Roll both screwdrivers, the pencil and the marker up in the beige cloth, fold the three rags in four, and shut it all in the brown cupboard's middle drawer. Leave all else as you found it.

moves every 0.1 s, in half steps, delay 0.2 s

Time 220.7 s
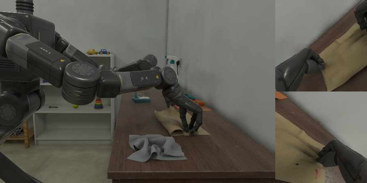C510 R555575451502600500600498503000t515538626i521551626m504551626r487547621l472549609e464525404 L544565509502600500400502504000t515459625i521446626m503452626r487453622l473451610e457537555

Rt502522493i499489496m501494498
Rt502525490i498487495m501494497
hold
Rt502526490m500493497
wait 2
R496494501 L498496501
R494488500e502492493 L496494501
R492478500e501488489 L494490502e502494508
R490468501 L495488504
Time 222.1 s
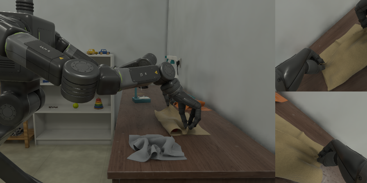C510 R552568451502600500600498503000t514538626i520551626m503551626r487547621l472549609e464522401 L543563509502600500400502504000t515459625i521446626m503452626r487453622l473451610e457537556

R473460499499500498500 L480482504499498498500
R469462501499500496500 L478478502501498496500
R466466499500500494500 L474478503501498496500
R465468502 L472478504500498494500
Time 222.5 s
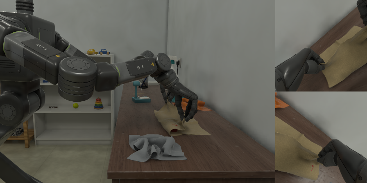C510 R548560451504600500600496503000t514538626i520551626m503551626r487547621l472549609e463521396 L540559509504600500400504503000t515459625i521446626m503452626r487453622l473451610e456538558

R465468502501500496500 L471478502498496494500
R463468502500500494500 L471478502498496494500
R461474501500500494500 L470480502501498496500
R459480501500500494500e485496475 L466486504501498496500
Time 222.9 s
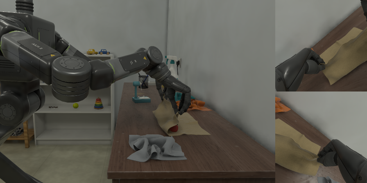C510 R542555451507600501600493503000t514538626i520551626m503551626r487547621l472549609e460520391 L536556510507600499400507501000t515459625i521446626m503452626r487453622l473451610e454539561

R456490500500500494500e482498474 L461492503500498494500
R454496501500500492500 L459498503500498492500
R452502501500500492500 L457502502500498492500
R452502501500500492500 L459502503500498492500
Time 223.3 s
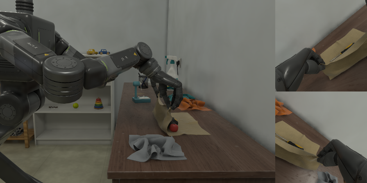C510 R533552451512599501599488503000t514538626i520551626m503551626r487547621l472549609e456520386 L528554510512599500401512500000t515459625i521446626m503452626r487453622l473451610e450542564

R451504502500500492500 L457504504500496492500
R452506501500500492500 L457506504500496492500
R453508503500500492500 L457508502500498492500
R457512502500500492500 L459510503500498492500
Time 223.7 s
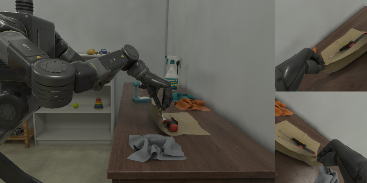C510 R526553451517598501598483503000t514538626i520551626m503551626r487547621l472549609e452523382 L522555510517599500401517498000t515459625i521446626m503452626r487453622l473451610e445547567

R457516502500500492500 L461516503502500491500
R461522501500500492500 L463520502502500491500e471516521
R461526501500500492500 L463522502500500492500
R463528502500500494500 L463524502500500492500
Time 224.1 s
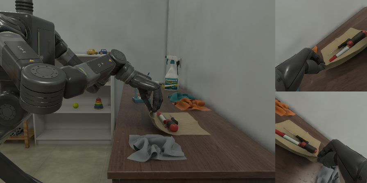C510 R518556451523597501597477503000t514538626i520551626m503551626r487547621l472549609e447526379 L514557511523597501403523497000t515459625i521446626m503452626r487453622l473451610e439551570

R463528502500500492500 L464526504500500492500
R465530502502500491500e476512488 L463528502500500492500
R465532502502500491500 L465528502500500494500
R465532502500500494500 L467528501500500494500
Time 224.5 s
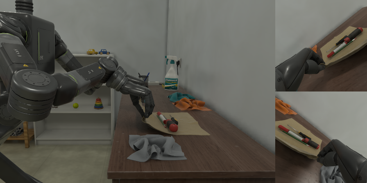C510 R510562451529596501596471503000t514538626i520551626m503551626r487547621l472549609e442529376 L507563511529596500404529497000t515459625i521446626m503452626r487453622l473451610e432554574

R467532501499500496500 L470530502500500494500
R469532501499500496500 L470532504
R471530500501500496500 L472530504501500496500
R473528501 L475526501
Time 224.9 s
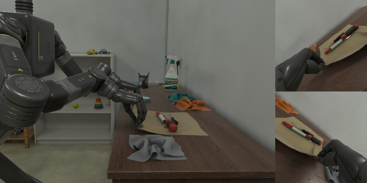C510 R504569451532595501595468503000t514538626i520551626m503551626r487547621l472549609e437532375 L501569511533594501406533497000t515459625i521446626m503452626r487453622l473451610e425557576

R482518501 L482518501
R490512501499500498500 L488510501499500498500
hold
hold
